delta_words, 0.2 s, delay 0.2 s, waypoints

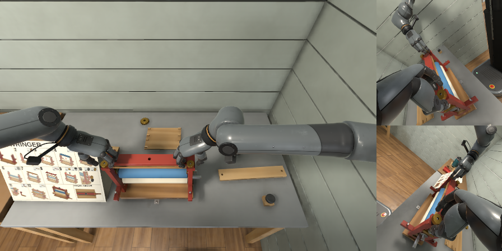R 9 560 296, 1 100 1, -100 1 0, 35, tips 16 21 123, 26 73 124, 6 73 124, -13 40 67. L -292 558 294, -1 100 1, -100 -1 -4, 35, tips 17 -21 123, 26 -72 124, 6 -72 125, -13 -41 66. Base. Head 0 50. Camera 851, 0 77 64, 100 0 0

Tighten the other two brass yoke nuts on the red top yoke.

R left 1 up 2 near 1 tipnear 1 ccw 42 open 1t500499500i500500500m500500500r500500500 L near 1 tipaway 1 ccw 32 open 1t500501500i500500500m500501500r500500499 B500500499 E501499
